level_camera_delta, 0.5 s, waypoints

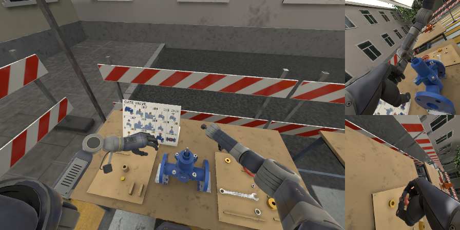R 324 725 434, 16 96 -24, 84 0 54, 5, tips 18 32 107, 18 60 108, 7 45 63, -10 43 56, -22 42 51. L -101 548 318, 43 89 15, -84 46 -30, 40, tips 15 -19 124, 21 -74 125, 4 -74 125, -12 -75 122, -28 -77 109. Base. Camera 1565, 0 70 71, 100 0 0

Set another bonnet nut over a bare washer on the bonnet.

R492462453500443500495t499505498i501494497m500500500r500499500l500500500 L500499500500500500501t500500499i500500500m500500500r500500500l500500500 B500500500
